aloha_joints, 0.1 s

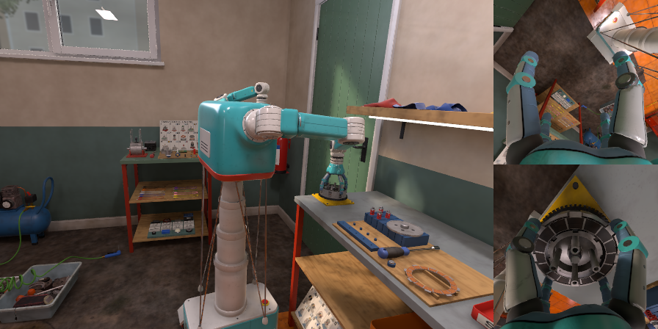R joints 83 30 -91 77 -89 70 -19, 501 -100 64, 0 0 -100, -13 -99 0, 122, tips 0 -69 124, 68 0 123, 0 66 123, -67 0 123. L joints 52 93 -20 129 -65 106 -34, 299 363 330, 0 0 -100, 0 -100 0, 126, tips 0 73 123, 73 0 123, 0 -73 123, -73 0 123. Torso joints 471. Base. Camera -366 -1096 482, 36 90 -24, 93 -36 3
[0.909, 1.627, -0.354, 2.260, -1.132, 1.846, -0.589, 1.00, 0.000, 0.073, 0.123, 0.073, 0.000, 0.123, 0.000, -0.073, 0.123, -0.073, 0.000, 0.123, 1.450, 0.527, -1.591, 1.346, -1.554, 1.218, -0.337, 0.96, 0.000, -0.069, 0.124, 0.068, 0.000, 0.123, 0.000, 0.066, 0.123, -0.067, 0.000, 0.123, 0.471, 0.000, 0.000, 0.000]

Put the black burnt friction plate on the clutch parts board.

[0.909, 1.627, -0.354, 2.260, -1.132, 1.846, -0.589, 1.00, 0.000, 0.073, 0.123, 0.073, 0.000, 0.123, 0.000, -0.073, 0.123, -0.073, 0.000, 0.123, 1.470, 0.544, -1.579, 1.370, -1.542, 1.238, -0.328, 0.85, 0.000, -0.062, 0.125, 0.056, 0.000, 0.126, 0.000, 0.054, 0.126, -0.054, 0.000, 0.126, 0.471, 0.000, 0.000, 0.000]
